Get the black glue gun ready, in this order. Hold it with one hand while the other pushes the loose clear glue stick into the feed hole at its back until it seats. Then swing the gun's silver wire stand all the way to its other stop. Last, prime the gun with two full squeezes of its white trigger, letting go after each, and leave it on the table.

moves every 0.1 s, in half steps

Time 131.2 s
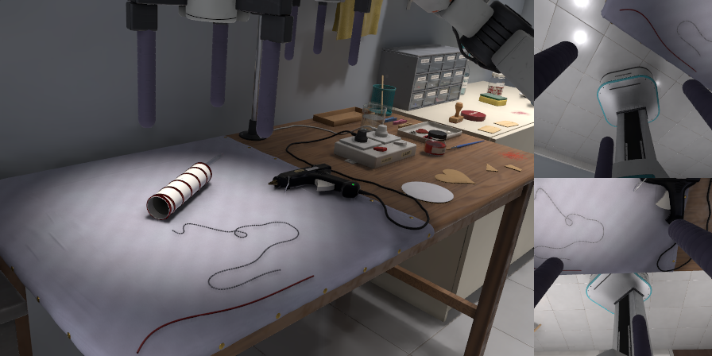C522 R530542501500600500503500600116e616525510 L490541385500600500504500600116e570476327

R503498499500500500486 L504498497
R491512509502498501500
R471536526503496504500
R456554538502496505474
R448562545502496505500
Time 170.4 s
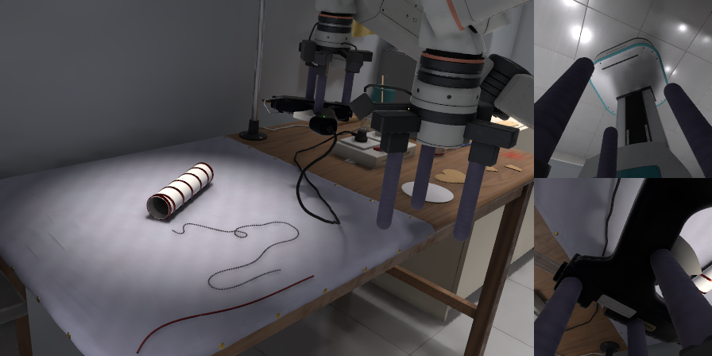C522 R537570506500600500468500405068e625550513 L552569390500600498521502598080e551487294

R523494543500462500500
R520496537502464501500
R518500531502464501500
R515504528501466498500
R514514525501468498500
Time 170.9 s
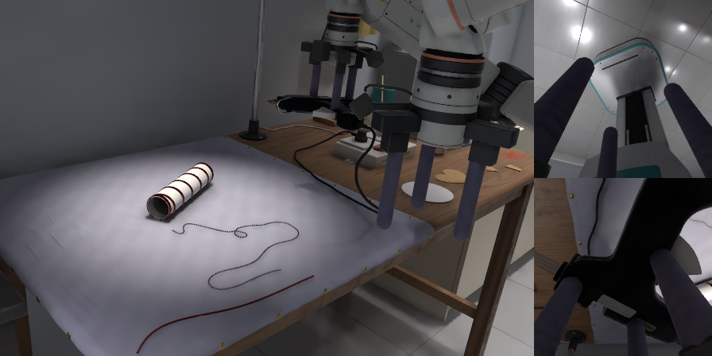C522 R542571517500600500503500400068e629553513 L552569390500600498521502598080e551487294

R510540525500478500500
R504568522500490500500
R499586511
R494594499
R490596493
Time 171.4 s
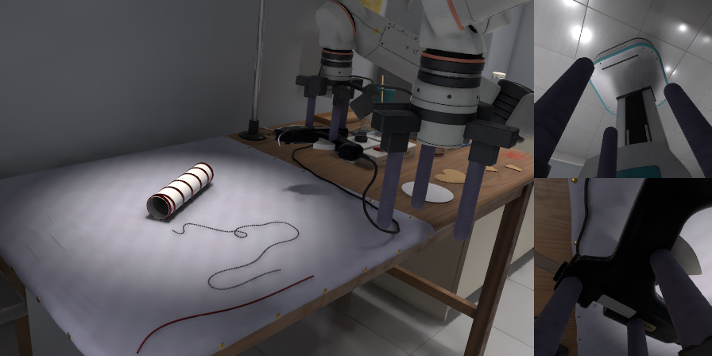C522 R542591522501600500514500401068e633562512 L552569390500600498521502598080e551487294

R490588493
R496552496
R500514496
hold
hold
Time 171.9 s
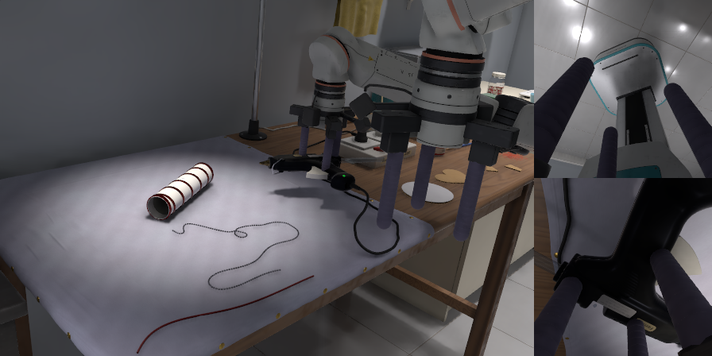C522 R540604521500600500514500401068e634567511 L552569390500600498521502598080e551487294

R503518499
R503544499
R501552498
R501548498
R501536498
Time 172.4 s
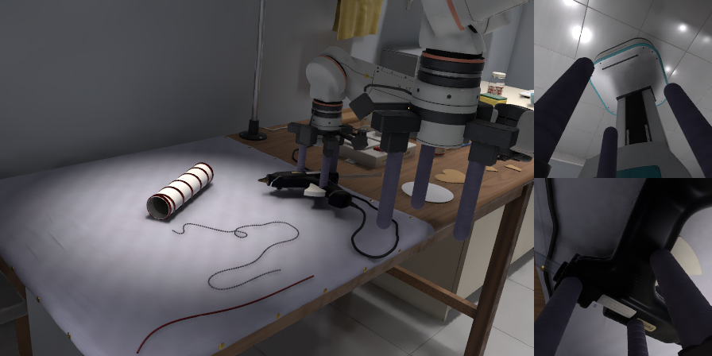C522 R540614521500600500514500401068e635572509 L552569390500600498521502598080e551487294

R504524497
R504510497
hold
hold
R501498498500500500518
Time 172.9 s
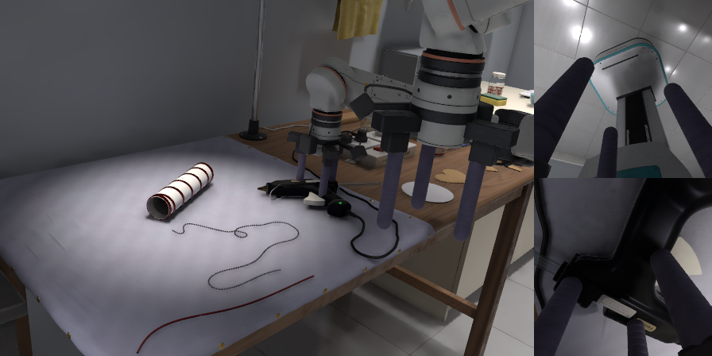C522 R540619521500600500514500401068e636574509 L552569390500600498521502598080e551487294

hold
hold
hold
R503496499
hold
R503472499
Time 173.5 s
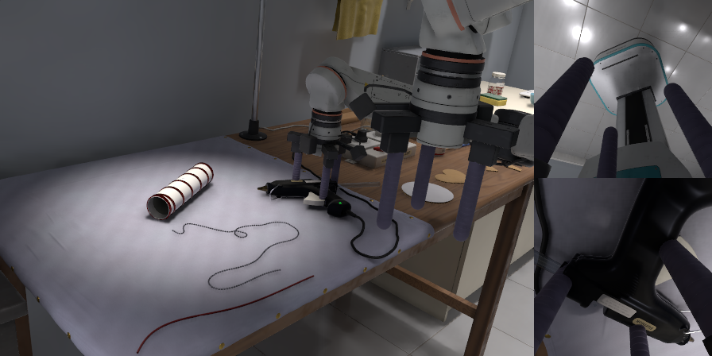C522 R540619521500600500514500401086e636574509 L552569390500600498521502598080e551487294

R501428498
R490422493500492500479
R472458488500480500500
R458490486500472500460
R454498484500468500478
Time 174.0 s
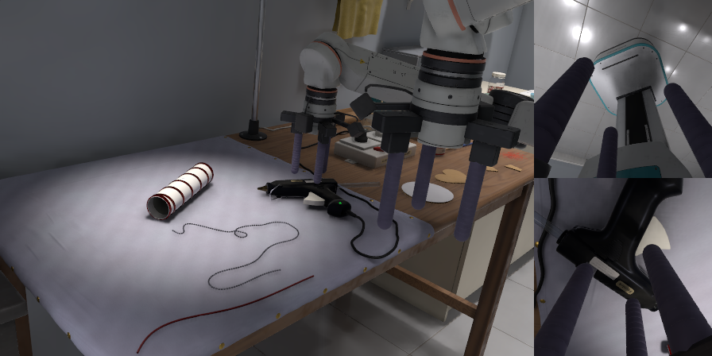C522 R534607519500600500527500404047e630564512 L552569390500600498521502598080e551487294

R457498483500468500474
R457498483499470502500
R455498482499468502473
R454498484501468503500
R454498484501468503500
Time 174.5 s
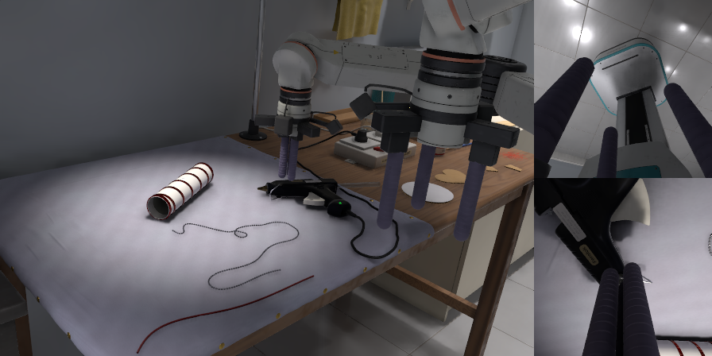C522 R521608515501600500555500416008e619546513 L552569390500600498521502598080e551487294

R455498482499468502500
R455498482499470502500
R454498484499470502500
R466498487499476502500
R486498493499488502500
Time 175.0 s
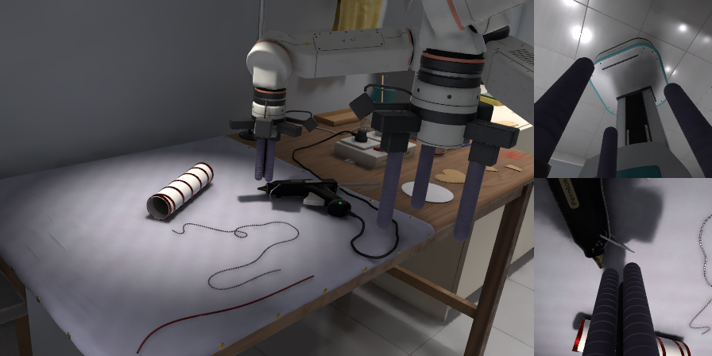C522 R509608511501600500576499435008e607531509 L552569390500600498521502598080e551487294

hold
hold
hold
hold
hold
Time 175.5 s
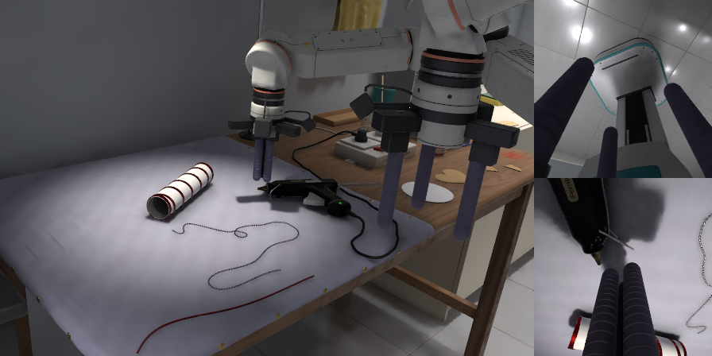C522 R509608511500600500577500436008e607531509 L552569390500600498521502598080e551487294

hold
hold
R501498498
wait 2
R504496497
hold
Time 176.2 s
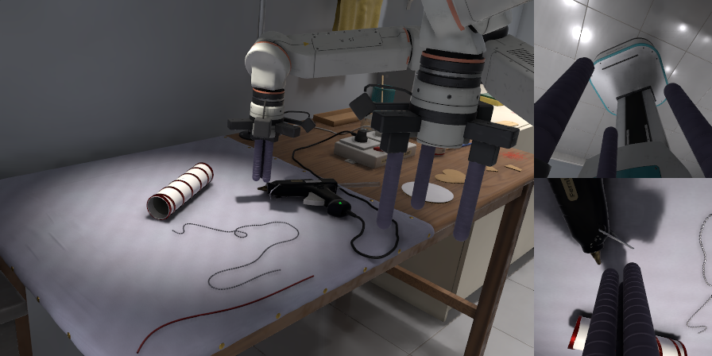C522 R509608511500600500577500436008e606531509 L552569390500600498521502598080e551487294

hold
hold
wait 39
R501518498
R500538500
R500542500501498503500
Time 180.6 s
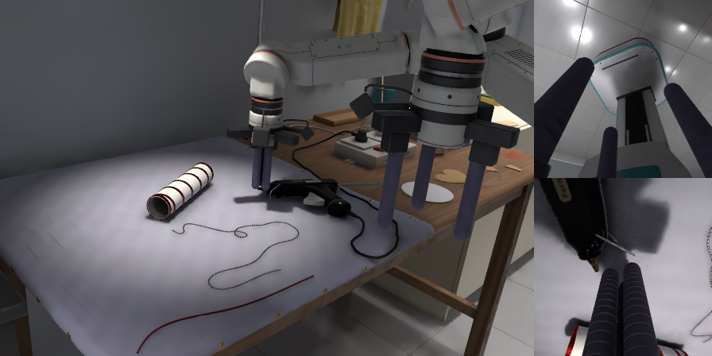C522 R508614511500600500577499436008e605532509 L552569390500600498521502598080e551487294

R504534497501498503500
R510518489
R515504483
R520496483
R523496485
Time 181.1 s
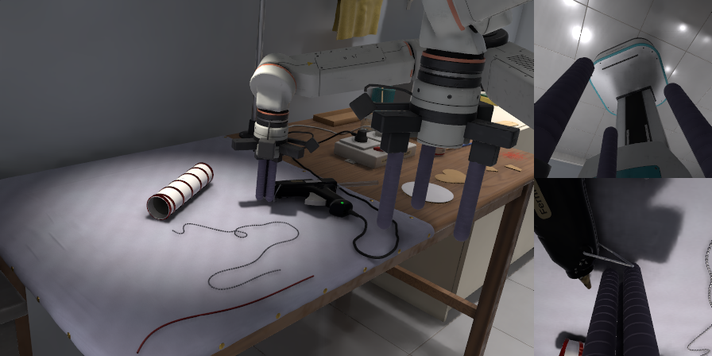C522 R512618508499600500577501436008e608535511 L552569390500600498521502598080e551487294

R524498488
R527498491
R527498496
R524498497
R517498497
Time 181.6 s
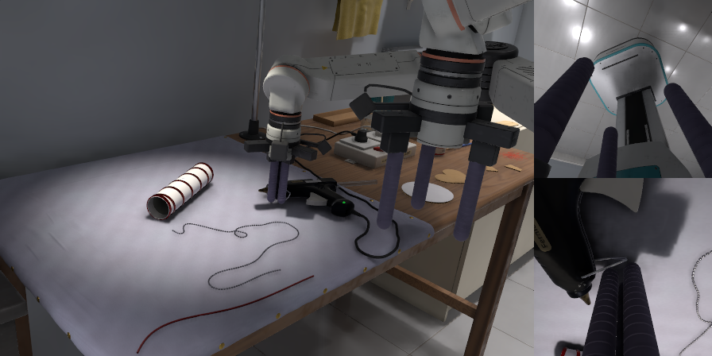C522 R518618506499600500577501436008e615542512 L552569390500600498521502598080e551487294

hold
hold
hold
hold
hold
hold
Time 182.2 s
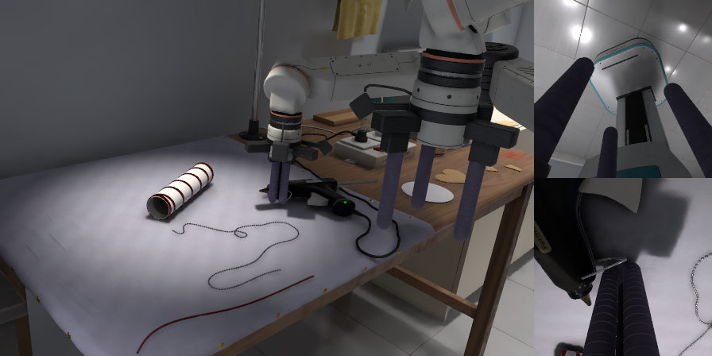C522 R518618506500600500577500436008e616542512 L552569390500600498521502598080e551487294

R502498501
hold
hold
R504496497
hold
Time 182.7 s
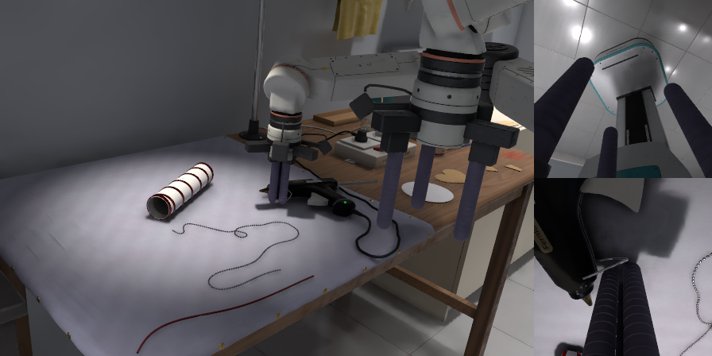C522 R518618507500600500577500436008e616542512 L552569390500600498521502598080e551487294

hold
hold
R502456496
R501422494500498500540
R515438488500488500540
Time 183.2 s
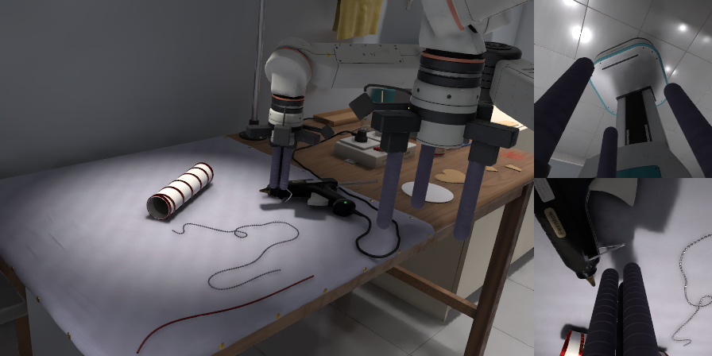C522 R518608506499600500578501438014e617542512 L552569390500600498521502598080e551487294

R530472484501478498540
R537490485501474498540
R536492487500476500540
R525494490500484500540
R509496496501494498529
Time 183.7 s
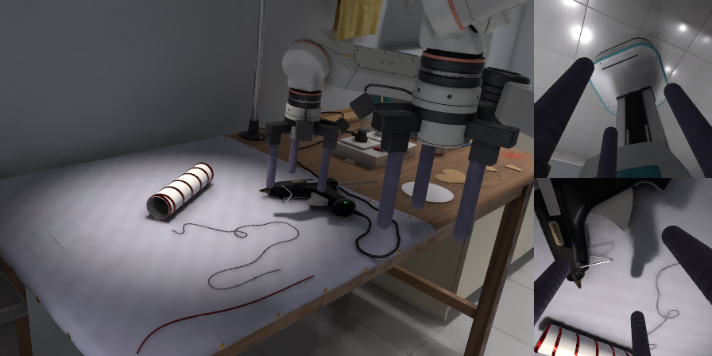C522 R525606503499600500589501454108e623554513 L552569390500600498521502598080e551487294

R504498497
hold
hold
R503496499
hold
hold
